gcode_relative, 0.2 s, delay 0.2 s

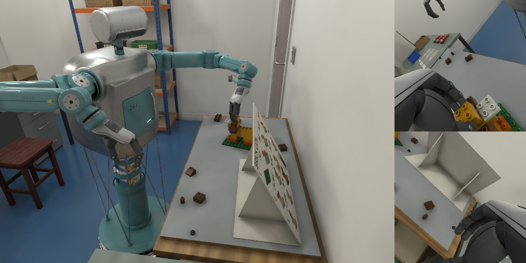R 373 -371 226, 0 -1 -100, 97 26 0, 43, tips 15 18 125, 21 76 125, 4 76 125. L 525 203 151, -1 -1 -100, 2 100 -1, 26, tips 15 -26 124, 21 -67 125, 4 -67 125. Base. Camera 855 -857 659, -40 79 -47, 90 43 -4

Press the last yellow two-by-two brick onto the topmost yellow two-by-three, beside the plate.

T2 G91 G1 X-0.2 Y0.1 Z-0.6 A0.0 B0.0 C0.0 S11.5
